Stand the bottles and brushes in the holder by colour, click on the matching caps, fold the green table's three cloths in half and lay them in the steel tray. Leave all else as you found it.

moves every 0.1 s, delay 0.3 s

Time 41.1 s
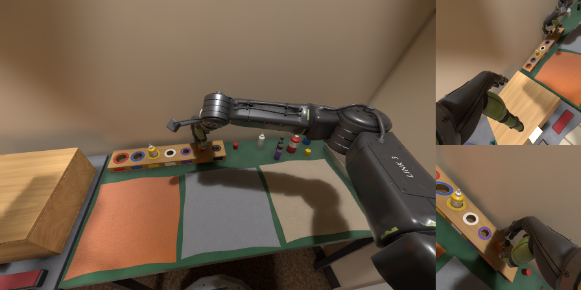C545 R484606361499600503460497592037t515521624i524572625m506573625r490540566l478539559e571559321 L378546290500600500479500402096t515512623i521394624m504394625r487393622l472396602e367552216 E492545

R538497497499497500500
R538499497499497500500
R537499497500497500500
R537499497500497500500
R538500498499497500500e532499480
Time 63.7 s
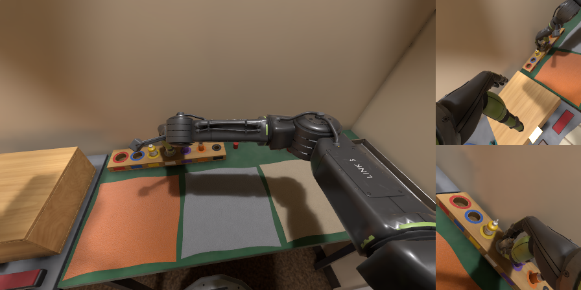C545 R457612357488598514455482587015t515530624i524560626m506560625r490543556l478542551e552565322 L379545290500600500479500402096t515512623i521394624m504394625r487393622l472396602e367552217 E492545

Rt500498500i500502500m500502500
Rt500496500i500504500m500504500
Rt500490500i500513500m500512500r500499502l500499501
R501499499i500513500m500512500r500496503l500500503
Rt500495500i500508500r500499505l500499503
Ri500502499m501503500r500499503l501498506
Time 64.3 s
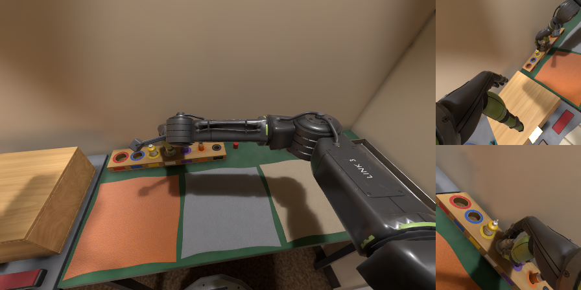C545 R457612357488598514455482587019t515528625i524562626m506562625r490543556l478542551e552565322 L379545290500600500479500402096t515512623i521394624m504394625r487393622l472396602e367552217 E492545

Rr500501505
Rl500500503
Rr500501503l500500502
Rr500500502
hold
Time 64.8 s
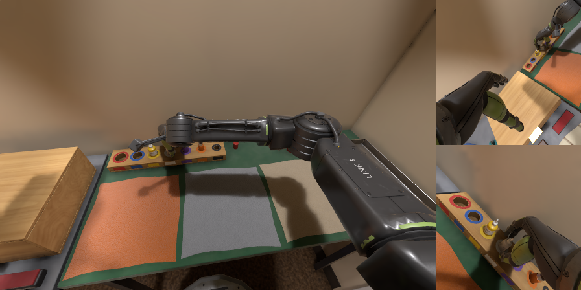C545 R457612357488598514455482587038t515520625i524573625m506574625r490541561l479539557e552565322 L379545290500600500479500402096t515512623i521394624m504394625r487393622l472396602e367552217 E492545

Rl501500501
Rr500499501
R501494499t500494500i500506500m500506500
R501485499e499488501
R501474499
R501466499
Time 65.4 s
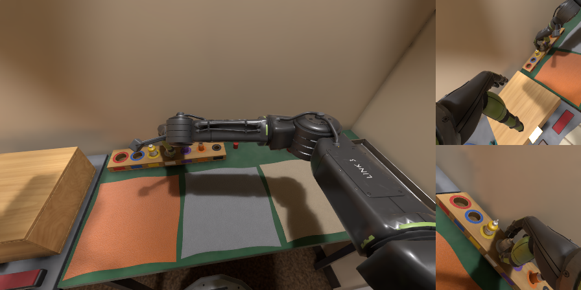C545 R457612356488598514455482587038t515520625i524573625m507574625r490541565l479539560e552565322 L379545290500600500479500402096t515512623i521394624m504394625r487393622l472396602e367552217 E492545

R508467499
R519472501499502499500
R529482502498504499500
R536492502498504500500e528493499
R539498503499504500500
